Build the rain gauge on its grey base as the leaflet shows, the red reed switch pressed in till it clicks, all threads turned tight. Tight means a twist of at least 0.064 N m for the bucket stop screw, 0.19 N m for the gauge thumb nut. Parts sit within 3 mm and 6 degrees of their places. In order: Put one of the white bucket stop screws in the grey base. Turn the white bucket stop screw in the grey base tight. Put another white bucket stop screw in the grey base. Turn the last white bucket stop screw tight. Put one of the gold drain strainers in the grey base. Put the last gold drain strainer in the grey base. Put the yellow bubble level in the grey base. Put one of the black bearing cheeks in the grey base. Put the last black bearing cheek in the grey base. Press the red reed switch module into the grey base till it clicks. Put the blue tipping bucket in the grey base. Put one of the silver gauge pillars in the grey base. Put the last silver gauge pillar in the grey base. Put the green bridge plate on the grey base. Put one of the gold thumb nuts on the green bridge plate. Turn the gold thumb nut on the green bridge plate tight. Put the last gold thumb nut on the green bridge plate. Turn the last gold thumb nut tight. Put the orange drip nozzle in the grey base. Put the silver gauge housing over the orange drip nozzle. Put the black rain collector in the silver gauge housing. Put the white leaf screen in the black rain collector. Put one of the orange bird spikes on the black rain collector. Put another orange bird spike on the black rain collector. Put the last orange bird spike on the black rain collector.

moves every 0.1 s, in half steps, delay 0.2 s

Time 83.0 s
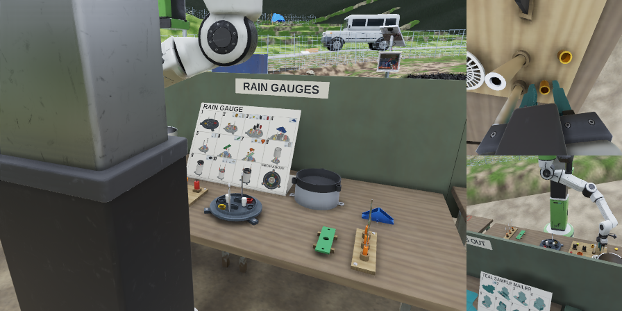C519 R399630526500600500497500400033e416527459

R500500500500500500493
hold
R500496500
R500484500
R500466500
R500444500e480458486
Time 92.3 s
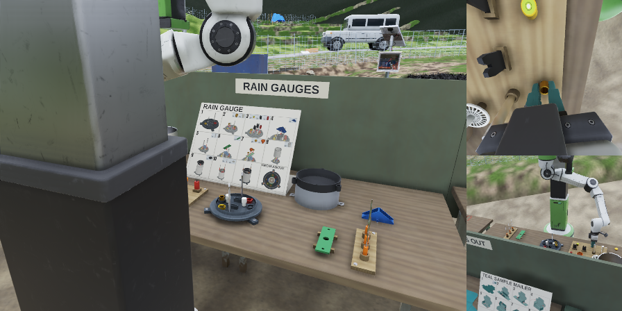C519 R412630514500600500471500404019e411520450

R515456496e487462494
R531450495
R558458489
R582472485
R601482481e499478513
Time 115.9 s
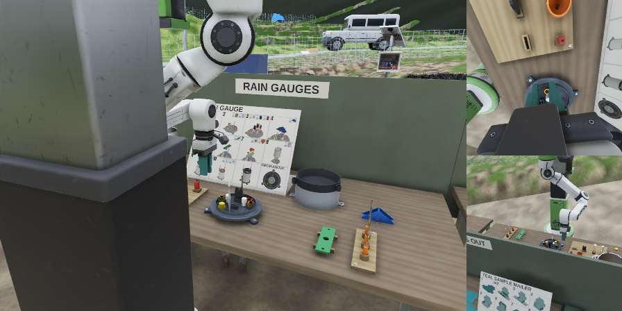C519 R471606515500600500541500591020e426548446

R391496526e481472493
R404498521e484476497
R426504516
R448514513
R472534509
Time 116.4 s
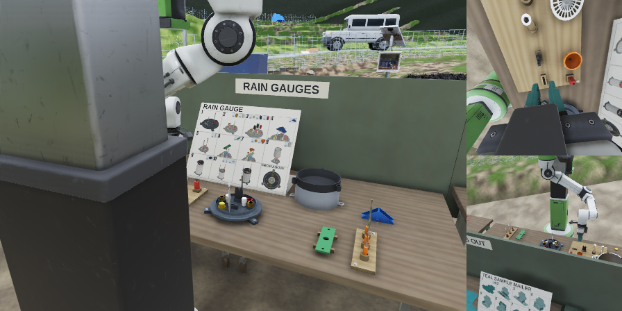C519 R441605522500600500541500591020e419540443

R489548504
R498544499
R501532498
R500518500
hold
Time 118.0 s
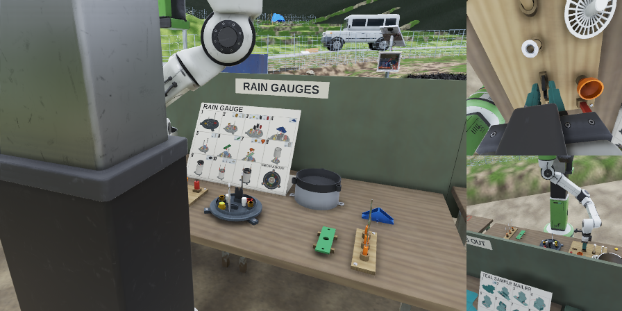C519 R433624524500600500541500591018e424546444

hold
R500496500
R500484500
R503470499
R505466498
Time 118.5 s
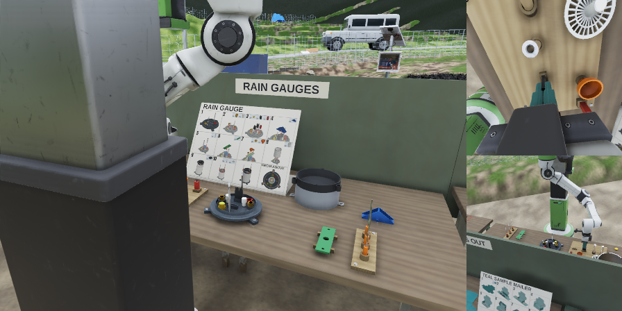C519 R433624524500600500541500591005e424546444

R511470494
R531478486
R553486476e499502484
R575488467
R592486459
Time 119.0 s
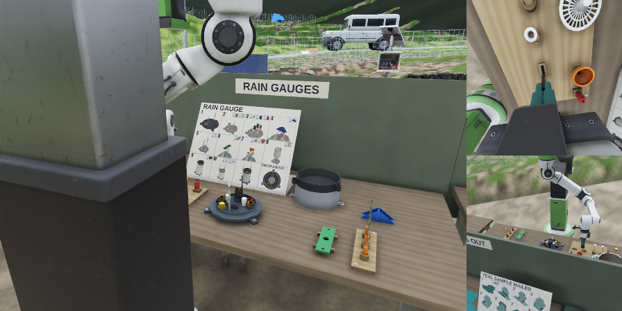C519 R438616522500600500541500591005e422545442

R608484453
R616482450e516522490
R619482447e519522498
R619482447e522526506
R616482450
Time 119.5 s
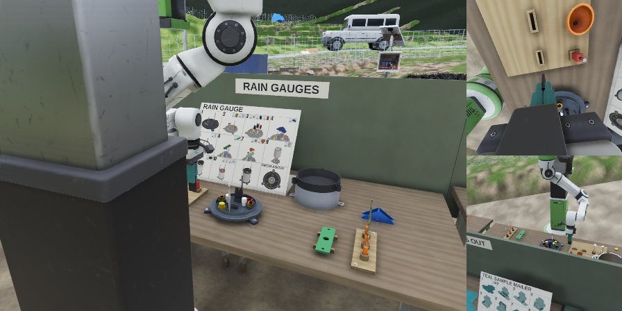C519 R465612510500600500541500591005e425549438

R608484453
R592486459
R575490467
R553502476
R533514487
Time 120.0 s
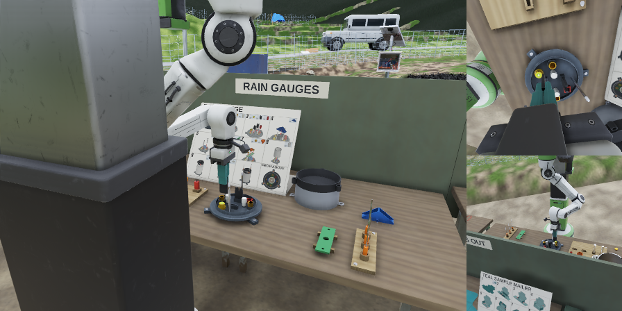C519 R493608498500600500541500591005e433557441

R514526493
R505532498
R501530498
R498522499
R499512502
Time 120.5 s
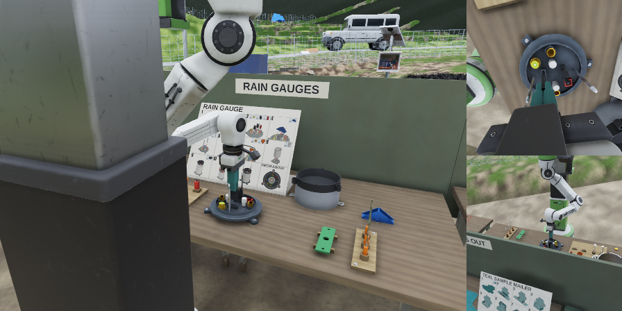C519 R500614495500600500541500591005e437561442

R499506502
R500502500
hold
hold
R500500500
R500504500
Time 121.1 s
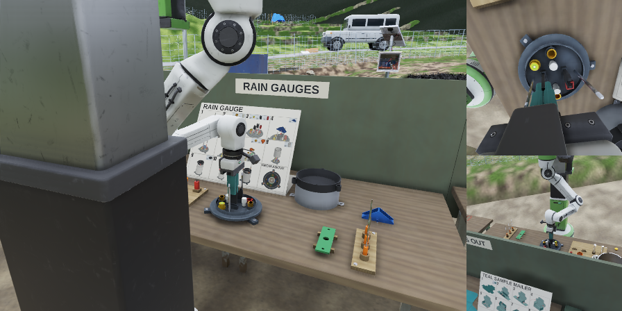C519 R499616495500600500541500591005e437561441

R500508500
R501508498
R501508498
R500508500
R500508500
R500508500
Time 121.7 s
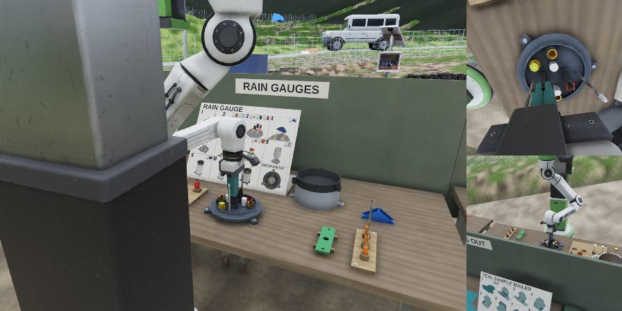C519 R499618495500600500541500591005e437561441

R500510500
R500510500
R500508500
hold
hold
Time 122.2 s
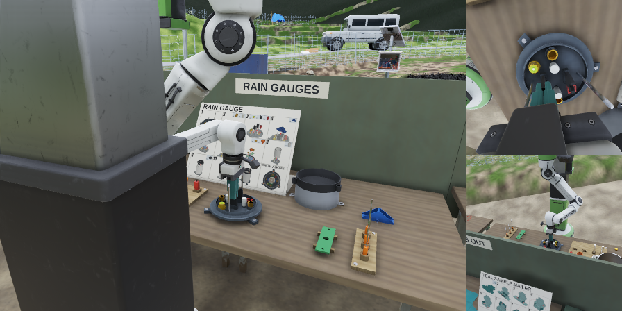C519 R499621495500600500541500591005e437562440

R500500500500500500510
R500500500500500500508
hold
hold
R500498500
R500484500
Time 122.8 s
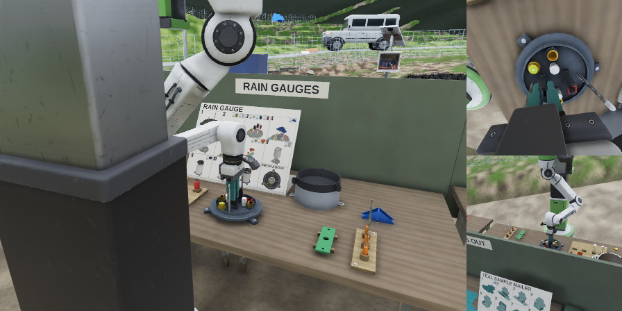C519 R499621495500600500541500591013e437562440

R500466500
R497448501
R493438506500500500513
R482450520
R467470538
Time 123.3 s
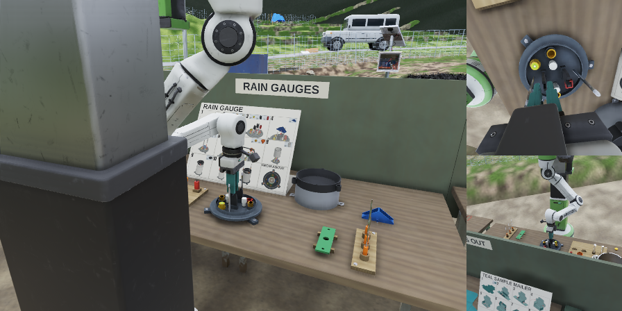C519 R499613496500600500541500591013e437561441

R447490557
R432500574
R421504589
R415504593e481470540
R416504591e482468543
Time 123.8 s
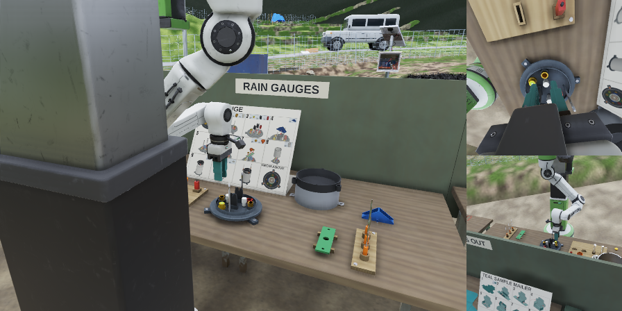C519 R486608510500600500541500591026e433557446

R422504587e487472542
R436506572e494478537
R451508554
R469520534
R483534517
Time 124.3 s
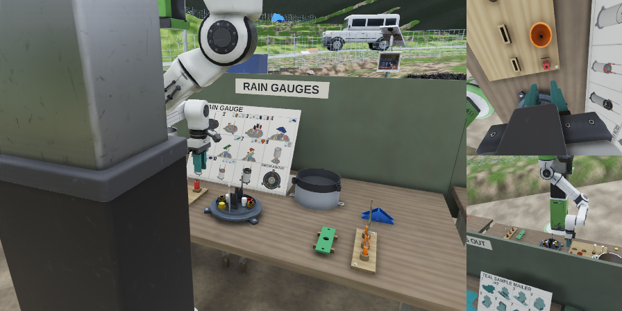C519 R466609532500600499541500591026e430550457

R496538505
R500530500
R500518500
R500508500
hold
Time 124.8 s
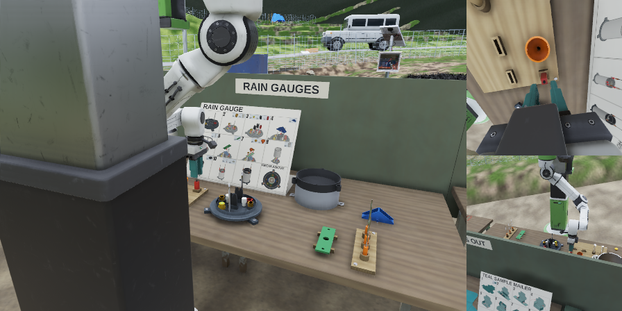C519 R463617536500600500541500591026e432551459

hold
hold
R500518500
R501536498
R501542498
R500534500500500500474e506508501
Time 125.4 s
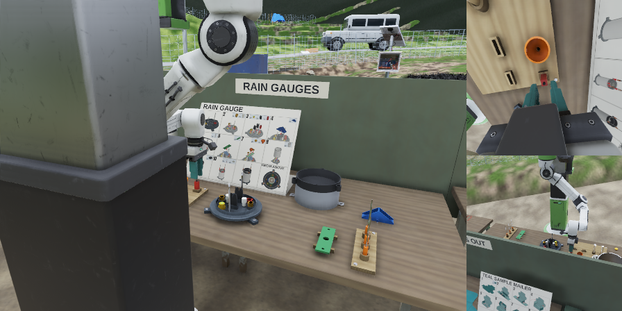C519 R463619536500600500541500591026e433552459

R500520500e501502503
R500506500
hold
hold
hold
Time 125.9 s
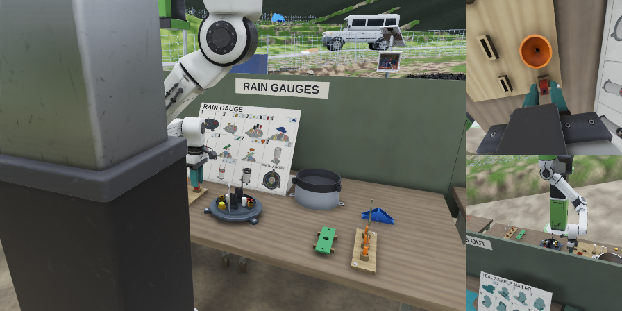C519 R463626535500600500541500591026e434554459

hold
hold
R500498500
R500486500
R501472498
R504464491
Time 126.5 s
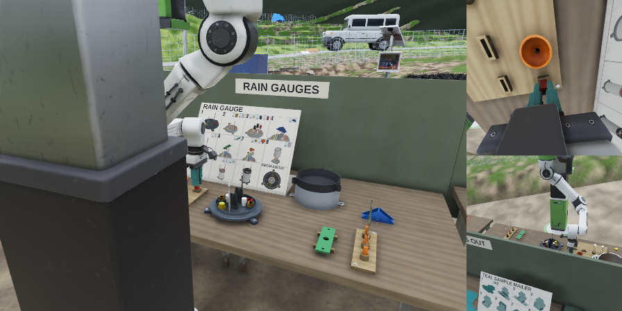C519 R463626536500600500541500591013e434554459

R511464481
R523470464
R535478448
R549478428e495508454
R559474415e495508449
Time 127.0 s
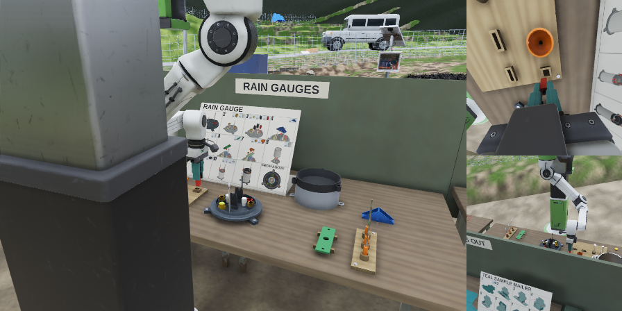C519 R465618531500600500541500591013e432553456

R572470412e501512456
R583470417e509518471
R596468432e521522497
R603468449e522514532
R604472476e514494575
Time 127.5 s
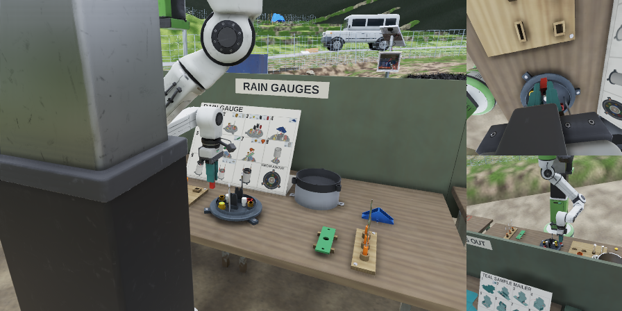C519 R483611510500600501541499591013e432557444

R595478496e512478603
R578494508e519480593
R561512511e528500559
R541534510e527514523
R523550507
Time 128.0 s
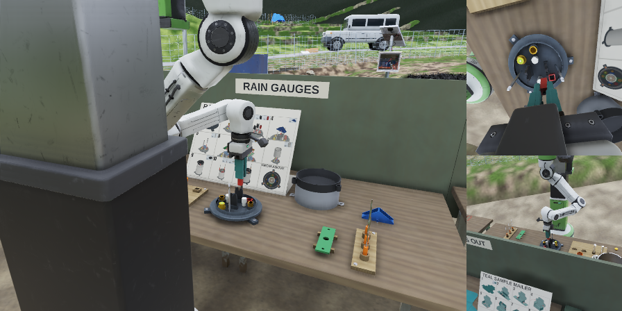C519 R508605504500600500541501591013e437555462

R510548502
R504538502
R500526500
R500520500
R500512500
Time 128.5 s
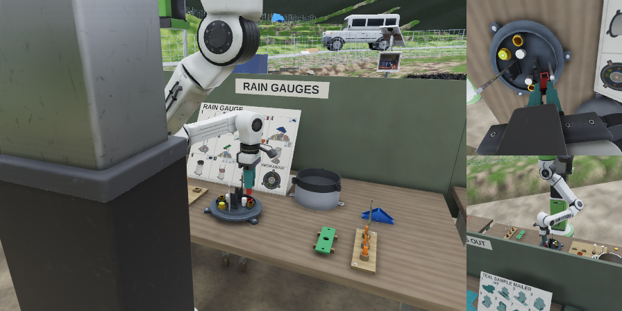C519 R514616506500600500541500591013e442559465

R500506500
hold
hold
hold
R500500500
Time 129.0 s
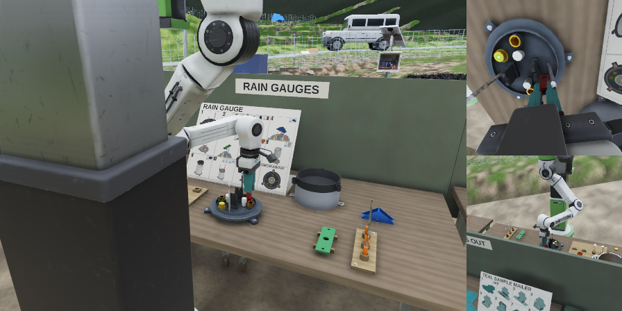C519 R514619506500600500541500591013e443559464

R501504498
R501506498
R500508500
R500508500
R500506500
R500504500
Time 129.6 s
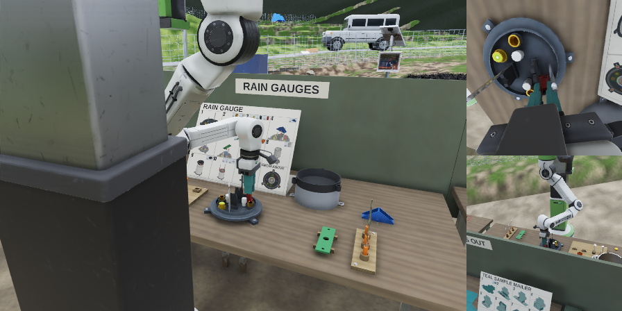C519 R514621506500600500541500591013e443560463

hold
hold
R500506500
R500510500
R500512500
R500514500
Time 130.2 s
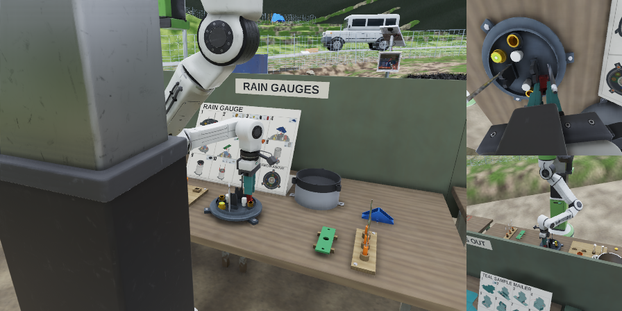C519 R514622506500600500541500591013e443560463

R500516500
R500518500
R500520500
R500518500
hold
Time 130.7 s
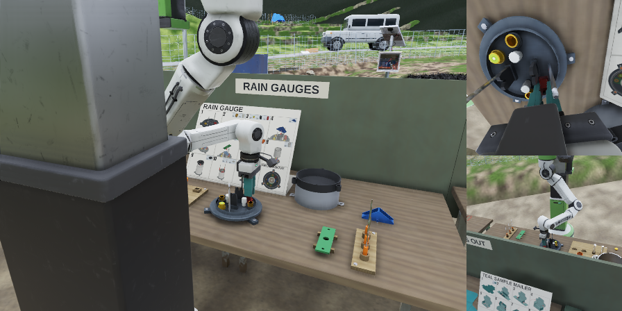C519 R514623506500600500541500591013e444561463

hold
R500508500
R500500500
R500498500
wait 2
R501498498500500500510
R501498498500500500508
hold
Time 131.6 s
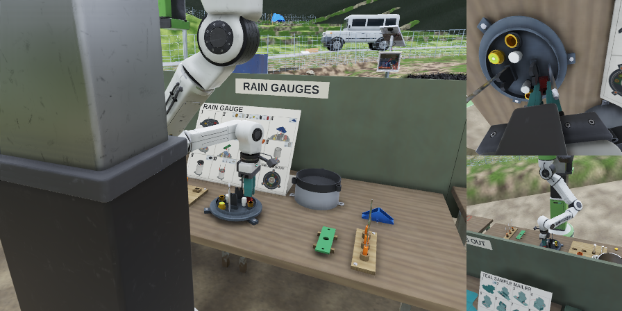C519 R514623506500600500541500591013e444561463

hold
hold
hold
R499492502
R499476502
